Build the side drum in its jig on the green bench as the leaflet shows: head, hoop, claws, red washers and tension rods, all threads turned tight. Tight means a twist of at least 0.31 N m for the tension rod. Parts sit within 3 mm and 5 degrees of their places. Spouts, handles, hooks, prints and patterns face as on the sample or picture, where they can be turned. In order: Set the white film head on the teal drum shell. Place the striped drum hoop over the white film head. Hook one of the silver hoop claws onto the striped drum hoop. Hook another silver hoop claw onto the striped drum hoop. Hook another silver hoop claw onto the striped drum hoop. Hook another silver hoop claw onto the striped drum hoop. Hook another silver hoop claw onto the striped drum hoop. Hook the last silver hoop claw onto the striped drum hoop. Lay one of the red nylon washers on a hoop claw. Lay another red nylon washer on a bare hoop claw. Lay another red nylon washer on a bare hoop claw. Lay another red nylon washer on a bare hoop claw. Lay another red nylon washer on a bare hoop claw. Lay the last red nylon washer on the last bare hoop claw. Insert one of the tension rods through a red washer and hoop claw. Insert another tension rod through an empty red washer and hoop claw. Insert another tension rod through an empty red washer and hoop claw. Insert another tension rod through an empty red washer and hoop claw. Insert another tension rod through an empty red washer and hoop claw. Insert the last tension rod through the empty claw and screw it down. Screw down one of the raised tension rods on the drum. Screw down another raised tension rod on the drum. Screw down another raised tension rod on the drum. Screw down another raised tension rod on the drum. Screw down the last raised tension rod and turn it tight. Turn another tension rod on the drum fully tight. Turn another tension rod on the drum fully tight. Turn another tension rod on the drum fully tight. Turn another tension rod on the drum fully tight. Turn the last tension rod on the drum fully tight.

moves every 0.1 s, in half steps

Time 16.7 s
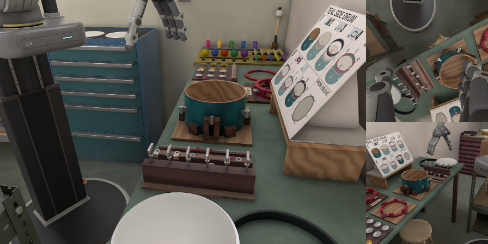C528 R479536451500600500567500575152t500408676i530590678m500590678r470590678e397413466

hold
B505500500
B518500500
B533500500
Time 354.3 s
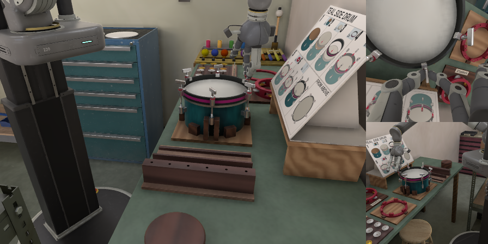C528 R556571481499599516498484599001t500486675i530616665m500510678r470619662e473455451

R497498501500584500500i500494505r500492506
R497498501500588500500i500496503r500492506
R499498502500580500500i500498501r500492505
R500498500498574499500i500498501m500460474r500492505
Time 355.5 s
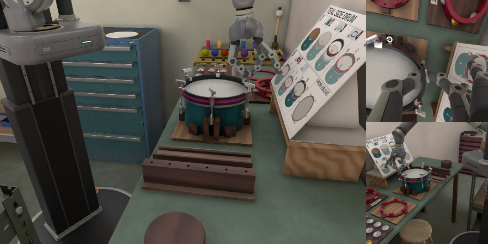C528 R556571481516599499598484491001t500486675i530599674m500510678r470596676e465445477

R499498502500574500500
R499498502498574499500
R499498502498572499500
R500498500500572500500
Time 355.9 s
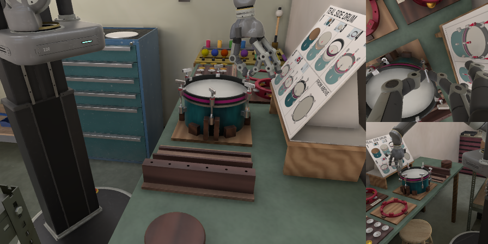C528 R556571481513599490579484440001t500486675i530595676m500511678r470595676e465448488

R500500500500572500500
R500498500500572500500
R500498500500574500500
R500500500500574500500
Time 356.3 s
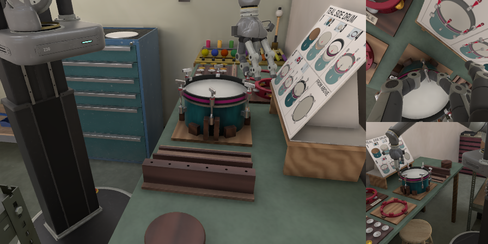C528 R557571481504599485529484406002t500486675i530595676m500511678r470595676e467455496

R500498500500574500500
R500498500498574499500
R500500500498574499500
R498500499501574498500
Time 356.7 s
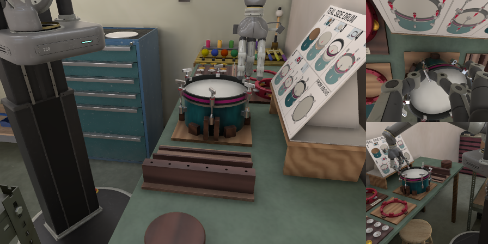C528 R557571481496599484475484404003t500486675i530595676m500512678r470595676e469462500

R499500497501574498500
R498500499500566500500
R498500499500548500500
R498500499500532500500
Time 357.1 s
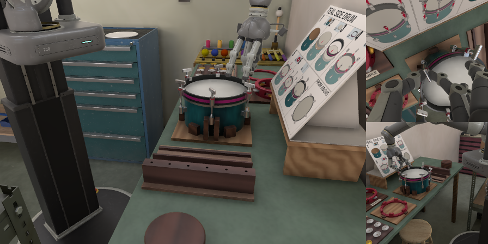C528 R557571481490599488439484423003t500486675i530595676m500512678r470595676e471467500

R498500499500526500500m500458472
R498500499500528500500
R496500498500528500500
R496500498500528500500
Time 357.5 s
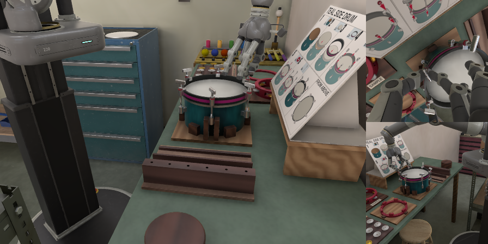C528 R557571481488599490426484434004t500486675i530595676m500513678r470595676e472469500

R498500499500530500500
R498500499500530500500
R496500498500528500500
R496500498500528500500
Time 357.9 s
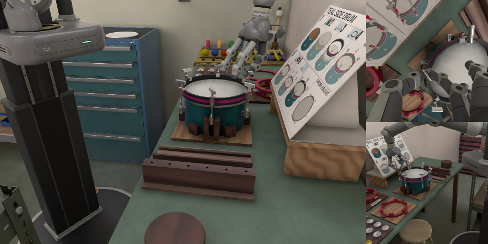C528 R557571481487599492417484447005t500485675i530595676m500513678r470595676e473471500

R500500500500496500500
hold
hold
hold
Rt500526486m500456471
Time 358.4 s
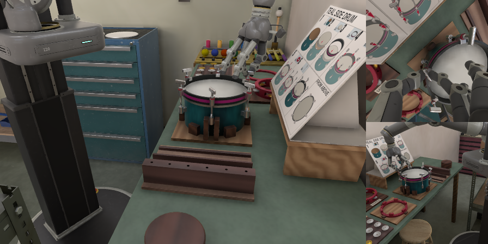C528 R557571481487599492419484444005t500486675i530595676m500513678r470595676e473471499

R498498499500502500500t500519491m500467482
R498498499500498500500t500506498m500490496
R500498500500492500500t500499500m500501500
R498498499498480499500t500498500m500502500
